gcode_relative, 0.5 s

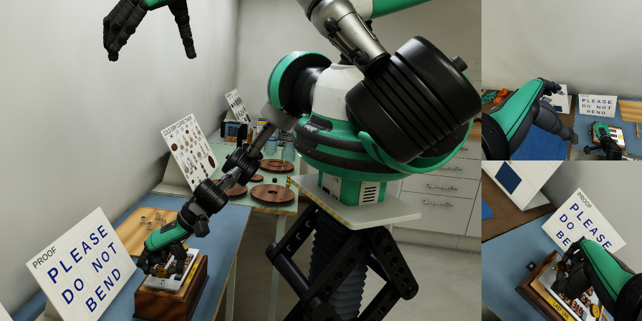R 428 -29 101, 0 -1 -100, 97 -26 1, 10, tips 17 30 107, 18 63 108, 6 45 63, -10 42 56, -22 42 51. L 453 83 596, 0 -35 -94, -100 0 0, 96, tips 15 12 123, 21 -106 124, 4 -106 125, -13 -107 122, -28 -104 102. Base. Camera 524 677 611, -34 -89 -31, -94 34 6

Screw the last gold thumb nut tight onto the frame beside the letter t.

T1 G91 G1 X0.7 Y4.9 Z-3.7 A-1.7 B0.0 C0.0 S0.0
